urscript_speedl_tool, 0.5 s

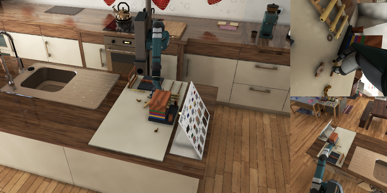R 31 1188 1589, -56 79 -27, 67 23 -71, 10, tips 15 29 124, 15 64 126, 7 43 74. Base. Camera 1227, -1 59 81, 100 2 0

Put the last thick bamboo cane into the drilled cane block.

speedl(in_tool([-0.001, -0.001, 0.003, 0.00, 0.00, 0.00]), a=5)
rq_move(249)
set_thumb([0.000, 0.010, 0.000])
set_index([0.003, -0.013, 0.000])
set_middle([0.000, 0.000, 0.000])
set_base([0.000, 0.000, 0.000])
